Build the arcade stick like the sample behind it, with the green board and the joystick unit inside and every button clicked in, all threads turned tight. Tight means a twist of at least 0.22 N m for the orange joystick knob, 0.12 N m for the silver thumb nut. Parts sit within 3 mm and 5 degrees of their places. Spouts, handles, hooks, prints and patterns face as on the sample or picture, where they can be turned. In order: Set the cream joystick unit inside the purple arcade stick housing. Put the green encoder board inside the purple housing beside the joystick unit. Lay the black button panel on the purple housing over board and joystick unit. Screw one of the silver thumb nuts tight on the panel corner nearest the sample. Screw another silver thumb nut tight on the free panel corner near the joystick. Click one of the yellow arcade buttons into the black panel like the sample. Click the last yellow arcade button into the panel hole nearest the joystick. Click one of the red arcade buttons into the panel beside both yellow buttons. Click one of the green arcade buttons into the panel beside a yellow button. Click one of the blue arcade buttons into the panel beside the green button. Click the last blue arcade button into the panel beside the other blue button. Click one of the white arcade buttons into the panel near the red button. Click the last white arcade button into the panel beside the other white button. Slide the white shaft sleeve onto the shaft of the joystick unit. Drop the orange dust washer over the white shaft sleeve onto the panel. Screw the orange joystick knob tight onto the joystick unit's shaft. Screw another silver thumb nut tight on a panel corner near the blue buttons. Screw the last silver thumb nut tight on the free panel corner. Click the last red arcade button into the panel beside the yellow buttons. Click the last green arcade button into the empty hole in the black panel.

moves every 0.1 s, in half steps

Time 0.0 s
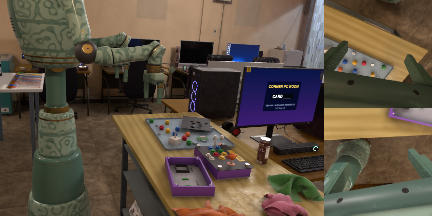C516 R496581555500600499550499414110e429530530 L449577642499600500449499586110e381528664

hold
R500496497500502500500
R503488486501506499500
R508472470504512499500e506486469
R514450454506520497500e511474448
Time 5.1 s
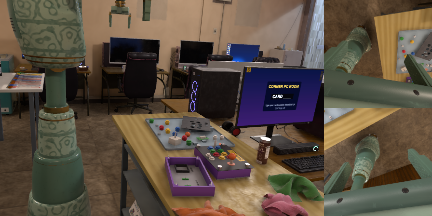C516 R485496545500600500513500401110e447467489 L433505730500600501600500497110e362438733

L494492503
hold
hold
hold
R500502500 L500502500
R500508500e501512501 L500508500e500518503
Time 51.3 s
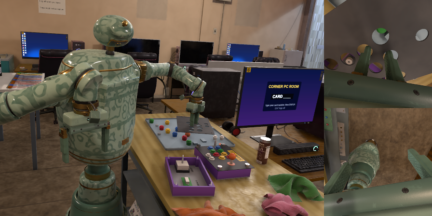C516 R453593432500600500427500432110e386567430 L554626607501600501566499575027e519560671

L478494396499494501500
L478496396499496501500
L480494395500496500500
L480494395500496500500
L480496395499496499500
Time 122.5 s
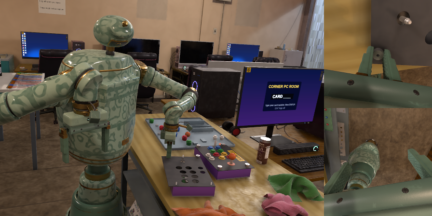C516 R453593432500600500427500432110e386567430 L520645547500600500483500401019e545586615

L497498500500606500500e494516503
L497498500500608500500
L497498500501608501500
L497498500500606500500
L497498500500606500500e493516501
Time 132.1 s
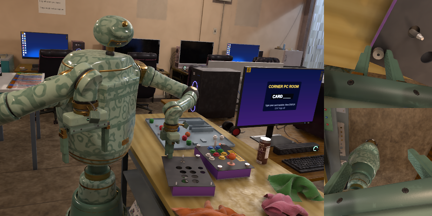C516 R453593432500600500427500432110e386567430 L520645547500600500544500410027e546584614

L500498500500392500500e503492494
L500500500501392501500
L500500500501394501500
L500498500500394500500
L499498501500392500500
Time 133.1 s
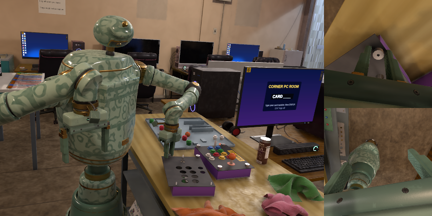C516 R453593432500600500427500432110e386567430 L520645547500600500558500582027e548578612

L500500500500394500500e502494496
L499500501500394500500
L499500501500400500473
L500498500500444500500
L500498500500494500500
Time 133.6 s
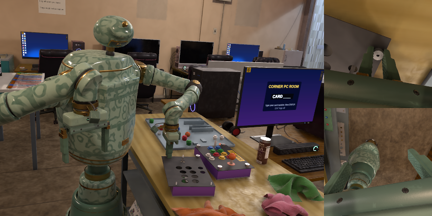C516 R453593432500600500427500432110e386567430 L520645547500600500475500597018e549575611

L500498500500548500500
L500498500500590500500
L500498500500606500500e494516503
L500498500500606500500
L500498500500606500500
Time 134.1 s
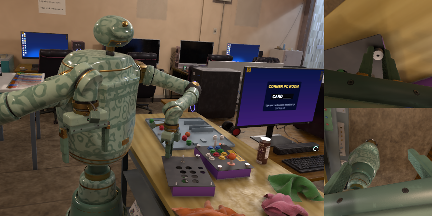C516 R453593432500600500427500432110e386567430 L520645547500600500550500587018e548578613

L499498499500608500500
L499498499500608500500
L499498499500608500500e496514501
L499498499500606500500
L499498499500606500500
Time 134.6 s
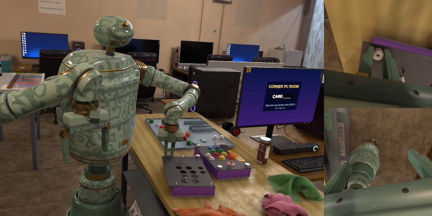C516 R453593432500600500427500432110e386567430 L520645547500600500600500502018e547581613

L499498499500608500500
L499498499500608500500
L499498499499606499500e494516503
L499498499499606499500
L499498499499608499500
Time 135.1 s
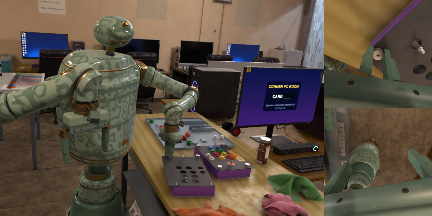C516 R453593432500600500427500432110e386567430 L520645547500600501553501415018e546584614

L499498499499608501500
L497498500499606501500
L497498500499606501500e493516504
L497498500499608501500
L497498500499608501500
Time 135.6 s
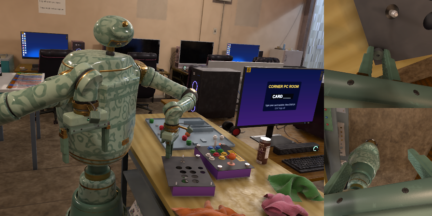C516 R453593432500600500427500432110e386567430 L520645547500600501455501411018e545588615

L497498500499606501500
L497498500499608501500
L497498500499608501500e491518503
L497498500499606501500
L497498500499606501500
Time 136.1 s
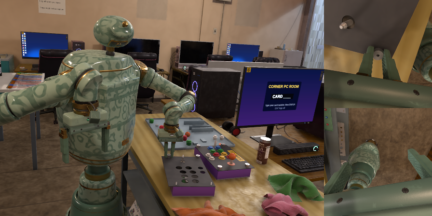C516 R453593432500600500427500432110e386567430 L520645547500600501400500493018e543591615

L499498501499608501500
L499498501499608501500
L499498501501600501500e491516503
L500498500501562501500
hold
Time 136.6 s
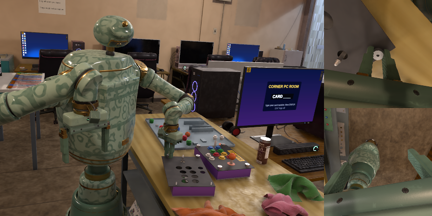C516 R453593432500600500427500432110e386567430 L520645547501600500431500573018e541595616

hold
hold
L500498500501496501510
L500500500501484501500
L500500500500448503500
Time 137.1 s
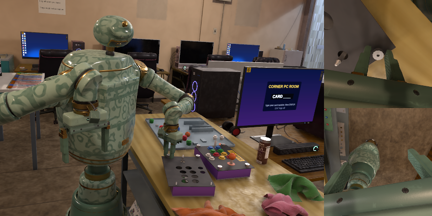C516 R453593432500600500427500432110e386567430 L520645547500600500428500569028e542594616

L499500501499412501500
L499498501500396500500
L499498501500394500500
L500500500500394500500e504490496
L500500500500392500500
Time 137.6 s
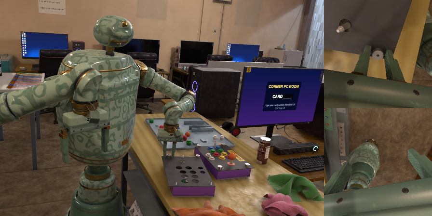C516 R453593432500600500427500432110e386567430 L520645547500600500402500482028e543591615

L499500501501392501500
L499498501500394500500
L499498501500394500500e503490497
L500498500500394500500
L500500500500394500500
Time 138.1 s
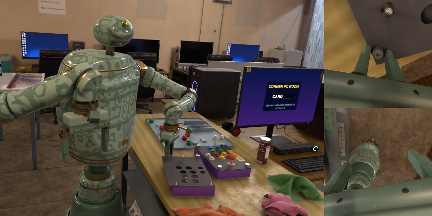C516 R453593432500600500427500432110e386567430 L520645547500600500465500406028e545587615

L500500500500394500500
L500498500500394500500
L499498501500394500500e504492496
L500498500500394500500
L500500500501392501500
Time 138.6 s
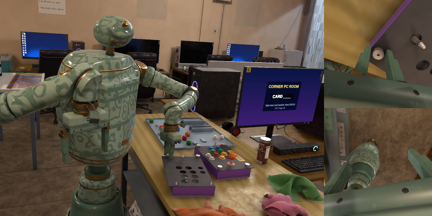C516 R453593432500600500427500432110e386567430 L520645547500600500562500421028e546584614

L500500500501392501500
L500498500500394500500e501492499
L499500501500394500500
L499500501500392500500
L500498500500394500500
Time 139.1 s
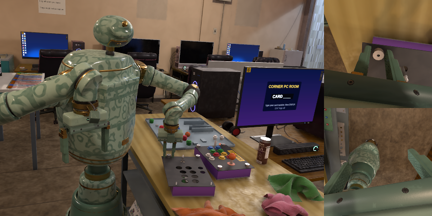C516 R453593432500600500427500432110e386567430 L520645547500600500599500513028e547581613

L500498500500394500500
L499500501500394500500e502494496
L499500501500392500500
L499500501500392500500
L500498500500394500500
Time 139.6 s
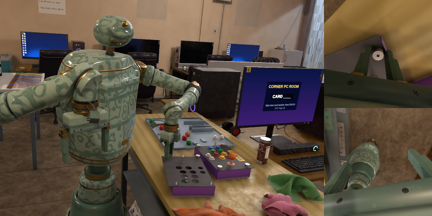C516 R453593432500600500427500432110e386567430 L520645547500600500540500592028e548578612

L500498500500394500500
L500500500500402500472e501494499
L500498500500444500500
L500498500500494500500
L500498500500548500500
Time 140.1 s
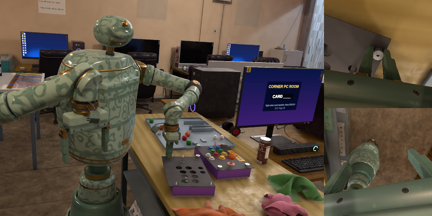C516 R453593432500600500427500432110e386567430 L520645547500600500479500598019e549576612

L500498500500588500500
L500498500500606500500
L500498500500608500500
L500498500500606500500e496516504
L499498499500606500500
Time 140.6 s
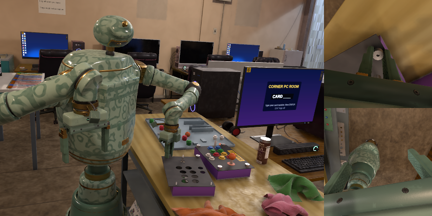C516 R453593432500600500427500432110e386567430 L520645547500600500567500574019e548579613

L499498499501608501500
L499498499501608501500
L499498499500606500500
L499498499500606500500
L499498499500608500500e494516503
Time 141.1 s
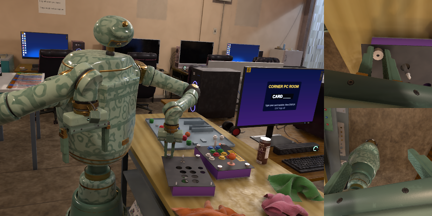C516 R453593432500600500427500432110e386567430 L520645547500600500598500481019e547581613

L499498499500608500500
L499498499501606501500
L499498499501606501500
L499498499500606500500
L497498500500606500500
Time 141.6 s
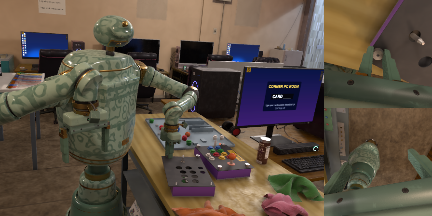C516 R453593432500600500427500432110e386567430 L520645547500600500534500406019e546585614

L497498500500608500500e494516503
L497498500501608501500
L497498500500608500500
L497498500500606500500
L497498500500608500500e493514501
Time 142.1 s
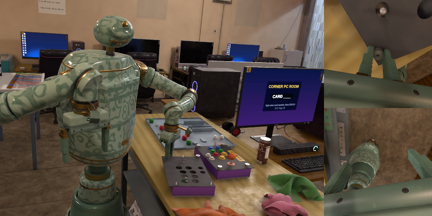C516 R453593432500600500427500432110e386567430 L520645547500600500437500422019e545588615

L497498500500608500500
L497498500500606500500
L497498500500606500500
L497498500500608500500e493516501
L499498501500608500500
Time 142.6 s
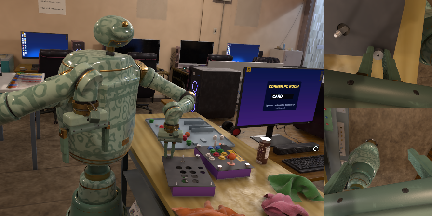C516 R453593432500600500427500432110e386567430 L520645547500600500401500514019e543592616

L499498501500606500500
L500498500500598500500
L500498500500562500500
hold
hold
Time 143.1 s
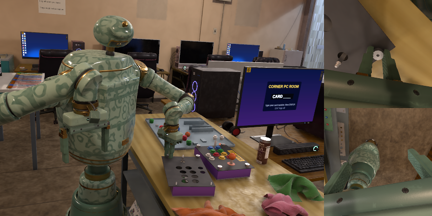C516 R453593432500600500427500432110e386567430 L520645547500600500432500574019e542594616

L500498500500500500500
hold
L500498500500500500510
L500498500500496500509
L500498500500484500500
L499500501500452500500e500500500
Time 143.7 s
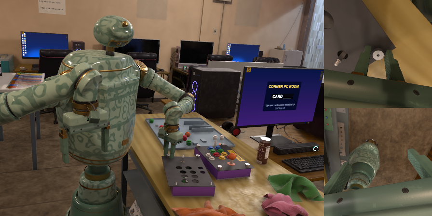C516 R453593432500600500427500432110e386567430 L520645547500600500425500566028e542594616

L499500501500420500500
L499500501500408500500
L500500500500404500500
L500500500500404500500
L500498500500404500500
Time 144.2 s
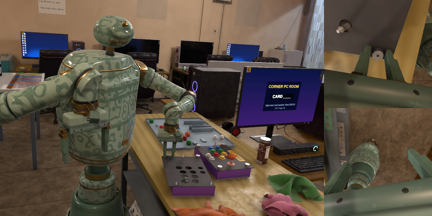C516 R453593432500600500427500432110e386567430 L520645547500600500401500483028e543591615

L499498501500404500500e503492497
L499498501500404500500
L499500501500404500500
L500500500500414500473
L500498500500450500500
